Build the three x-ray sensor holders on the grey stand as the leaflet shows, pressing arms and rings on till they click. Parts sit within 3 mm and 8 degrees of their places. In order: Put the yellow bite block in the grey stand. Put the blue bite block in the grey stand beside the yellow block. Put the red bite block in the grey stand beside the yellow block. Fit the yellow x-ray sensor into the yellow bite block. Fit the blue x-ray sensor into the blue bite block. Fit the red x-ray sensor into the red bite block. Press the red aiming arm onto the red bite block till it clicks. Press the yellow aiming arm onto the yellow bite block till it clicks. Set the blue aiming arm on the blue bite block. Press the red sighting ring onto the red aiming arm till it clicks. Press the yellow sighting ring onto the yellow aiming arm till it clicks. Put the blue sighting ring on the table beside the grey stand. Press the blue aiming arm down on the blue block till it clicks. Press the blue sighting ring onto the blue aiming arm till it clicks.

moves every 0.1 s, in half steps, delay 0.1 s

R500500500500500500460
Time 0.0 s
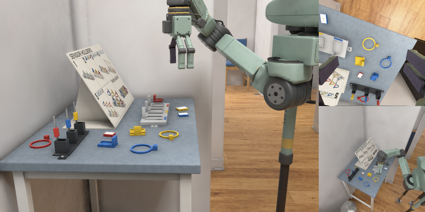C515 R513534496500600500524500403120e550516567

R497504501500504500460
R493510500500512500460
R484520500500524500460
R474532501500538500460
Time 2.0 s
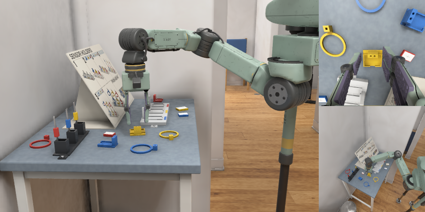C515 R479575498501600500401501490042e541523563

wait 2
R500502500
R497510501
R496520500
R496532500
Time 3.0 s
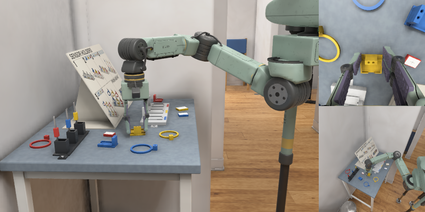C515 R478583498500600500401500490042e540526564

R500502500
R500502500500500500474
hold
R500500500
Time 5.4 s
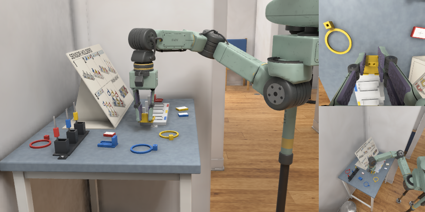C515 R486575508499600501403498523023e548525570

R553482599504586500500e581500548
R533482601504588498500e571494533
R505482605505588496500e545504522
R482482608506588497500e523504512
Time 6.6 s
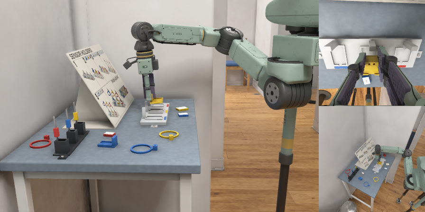C515 R487571557507600505507495600023e568522580

hold
hold
hold
R497514501501502498500
R496526502
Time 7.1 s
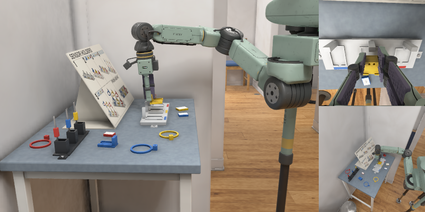C515 R487571557507600505507495600023e568523581

R496534502
R499530502
R500524500
R500516500
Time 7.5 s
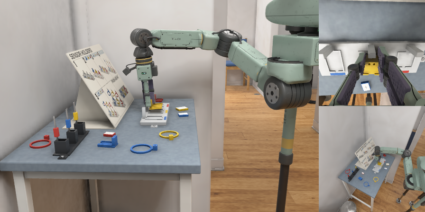C515 R486578557507600505508494600023e567525581

R500510500
hold
hold
R498500499
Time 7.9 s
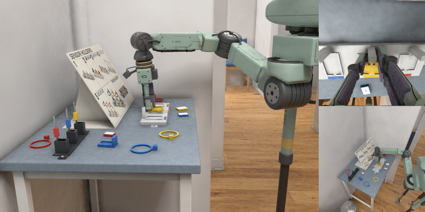C515 R486580557507600505508494600023e567526582

R497500498
R496500495
R495500497498500503500
R497500498496500507500
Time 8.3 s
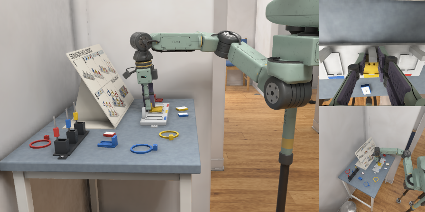C515 R486580557508600505507494600023e567526582

R497502501492500509500
R499502502491502511500
R499502502494502510500
R499502502
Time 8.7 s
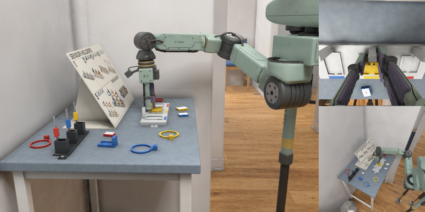C515 R486580557502600500507500600023e570528584

hold
hold
R497502501500500500515
hold
hold
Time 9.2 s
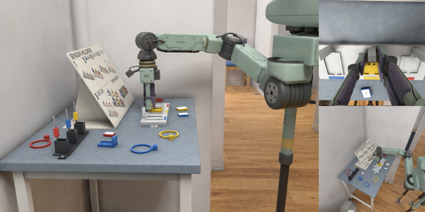C515 R487580557501600500507500600023e572529584

hold
hold
hold
R500490500
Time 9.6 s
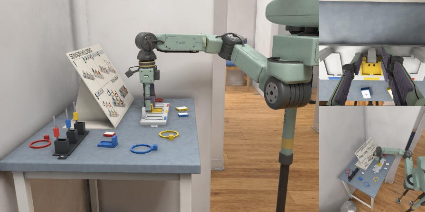C515 R486581558501600500507500600038e572529584

R500476500
R500460500
R500450500
R501458498
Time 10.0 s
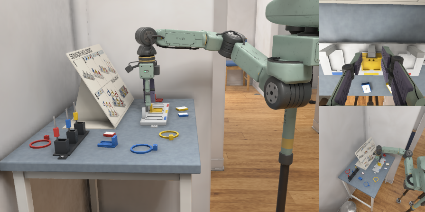C515 R486573558501600500507500600038e571525583

R501482498
hold
R499500502
hold
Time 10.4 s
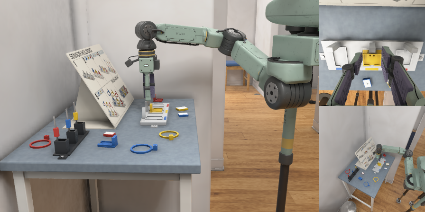C515 R486571557501600500507500600038e571524582

R499496497500500500504
R499492495
R495488481500502500500
R490488462
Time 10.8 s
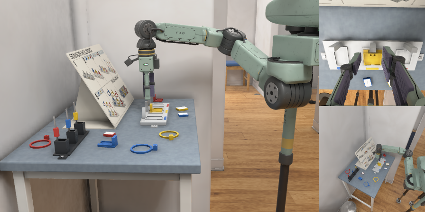C515 R486569557501600500508500600042e571524582

R484492437500502500500
R476498411500504500500
R471504397502506501500
R469510384500506500500e433504465
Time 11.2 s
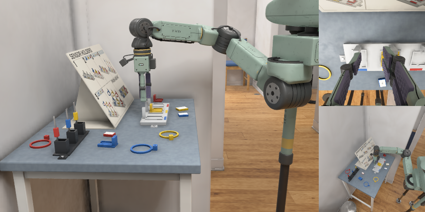C515 R482568541501600500510500599042e565521578

R469512384500506500500e424522464
R467514383499506502500e423518457
R468512381499506502500
R470512382
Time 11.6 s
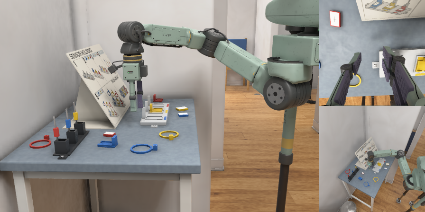C515 R475571516501600500515500599042e549523570

R469514384500504500500
R468514381499506502500
R471512392499506502500
R475508409499504502500
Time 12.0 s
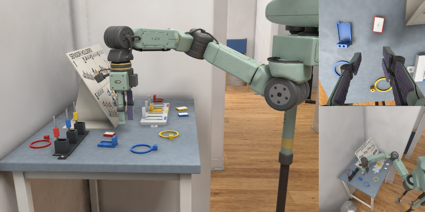C515 R468574488501600500519500598042e531523551

R481508430499504502500
R488506458
R493502480
R497500489
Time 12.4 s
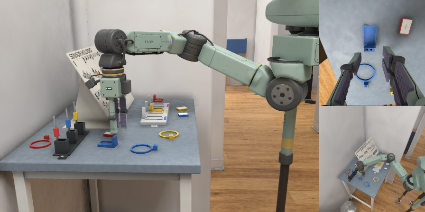C515 R465575478500600500521500598042e527523543

hold
hold
hold
R497510501500502500500
R497522501
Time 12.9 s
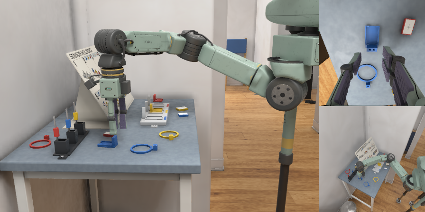C515 R464575477500600500521500598042e526524542

R497534501
R499538502500502500500
R499532502
R500518500
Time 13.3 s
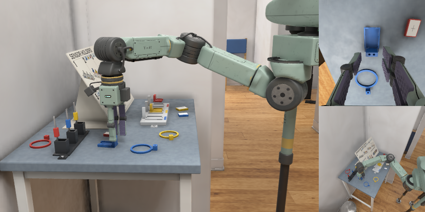C515 R464581477500600500522500598042e525526543

R500508500
hold
hold
R500498500500500500474
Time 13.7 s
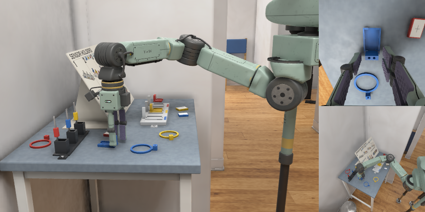C515 R464584477500600500522500597042e525527544

hold
R500500500
hold
hold
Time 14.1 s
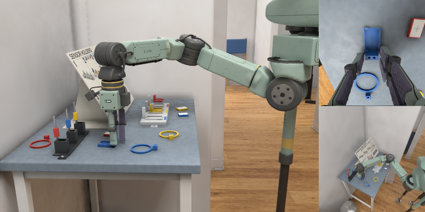C515 R464584477500600500522500597028e525527543

hold
hold
hold
R500498500
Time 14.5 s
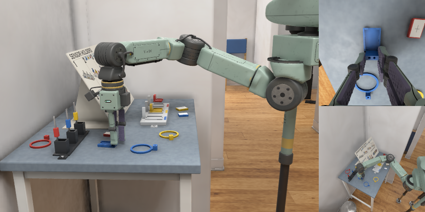C515 R464584477500600500522500597023e525527543

R500490500
R500478500500500500504
R500468500
R500466500
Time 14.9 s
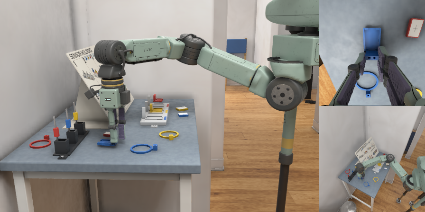C515 R464582477500600500522500597023e525526543

R500476500
hold
hold
hold
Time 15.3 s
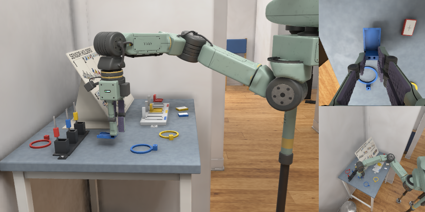C515 R464577477500600500522500597023e526524542

R501500505500492500500
R505498512500482500500
R508496521502466501500
R511494532502450501500
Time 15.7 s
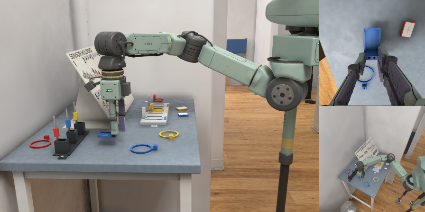C515 R465576480500600500509500600023e527524545

R513492540502432501500
R515492549502422501500
R518492552502416501500
R520492553502414501500
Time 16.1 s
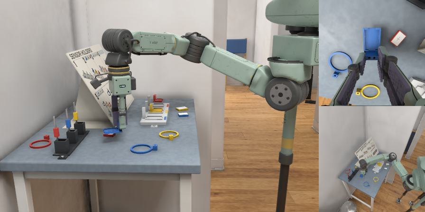C515 R468575488498600501463498593023e530526551

R519492555502412501500
R517490554502414501500
R517490554499412502500
R520492553499412502500
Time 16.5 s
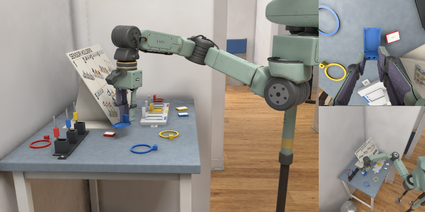C515 R472573501496600499410496544023e538531563

R520492553499412502500
R518490552499412502500e537504536
R517490554499412502500e539498532
R519490555499412502500e536506530
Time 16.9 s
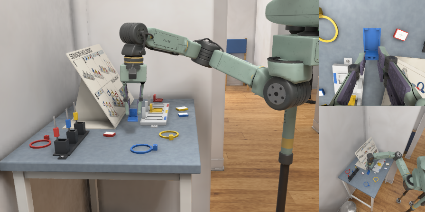C515 R475571511495600496401495489023e543533570

R520492553497412501500e538502530
R520492553497414501500e537494524
R520490553497412501500e537488520
R518492552498414499500e529498517
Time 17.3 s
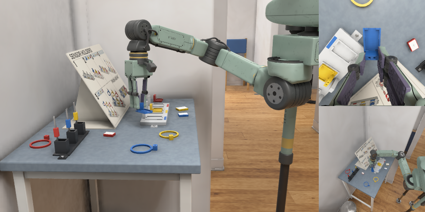C515 R480569523498600492427493432023e552533576

R517496550498418499500e527490514
R516502544498424499500e523494512
R514506536498442499500e514508511
R508512526498458499500e514504508
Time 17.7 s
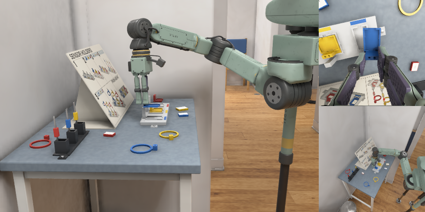C515 R483569533503599491476492403023e558532579

R504512514500476500500e512490503
R502510504500490500500e509488501
R502506501
hold
